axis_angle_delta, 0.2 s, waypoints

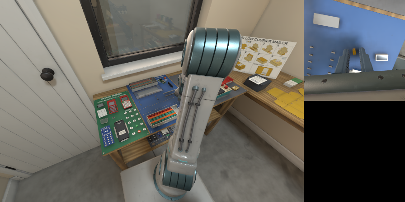R 399 -265 21, 8 -19 -98, -92 -40 0, 20. Base. Camera -2 121 586, 64 -25 -72, -37 -93 0

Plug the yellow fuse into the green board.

position: 0.0 0.0 0.0; gripper: 0.0
base: 0.0 0.0 0.0
